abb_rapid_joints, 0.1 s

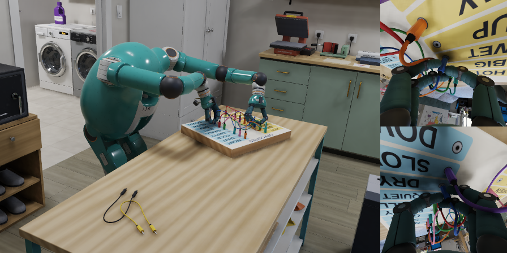R joints 110 30 -79 108 62 -79 17, 458 101 62, 37 20 -91, -2 98 20, 0, tips 0 -9 129, 12 13 134, -12 -3 126. L joints 79 58 -40 79 92 -73 -107, 633 185 65, 19 -49 -85, 76 62 -19, 0, tips 0 10 130, 12 -12 133, -12 3 126. Torso joints 396. Base. Camera 1202 -1525 705, -45 82 -35, 87 50 6
T_ROB_R: MoveAbsJ [110.5,29.9,-79.0,108.5,62.3,-79.5,16.9], vmax, fine, tool0;
T_ROB_R: g_MoveTo 0.0;
T_ROB_R: Set_thumb [0.0,-9.1,128.6];
T_ROB_R: Set_index [11.5,12.6,133.7];
T_ROB_R: Set_middle [-11.5,-2.9,126.5];
T_ROB_L: MoveAbsJ [79.1,58.3,-40.4,79.4,91.8,-73.5,-106.8], vmax, fine, tool0;
T_ROB_L: g_MoveTo 0.0;
T_ROB_L: Set_thumb [0.0,10.1,129.9];
T_ROB_L: Set_index [11.5,-11.6,133.3];
T_ROB_L: Set_middle [-11.5,3.0,126.3];
Set_torso [395.7];
Set_base [0.0,0.0,0.0];

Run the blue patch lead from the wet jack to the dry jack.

T_ROB_R: MoveAbsJ [110.4,29.7,-79.2,108.3,62.0,-79.4,17.0], vmax, fine, tool0;
T_ROB_R: g_MoveTo 12.5;
T_ROB_R: Set_thumb [0.0,-18.1,130.6];
T_ROB_R: Set_index [11.5,16.6,130.7];
T_ROB_R: Set_middle [-11.5,16.1,130.5];
T_ROB_L: MoveAbsJ [78.8,58.3,-40.5,79.5,91.8,-73.4,-106.8], vmax, fine, tool0;
T_ROB_L: g_MoveTo 12.7;
T_ROB_L: Set_thumb [0.0,18.1,128.9];
T_ROB_L: Set_index [11.5,-16.6,130.3];
T_ROB_L: Set_middle [-11.5,-17.0,130.3];
Set_base [0.0,-0.1,0.0];
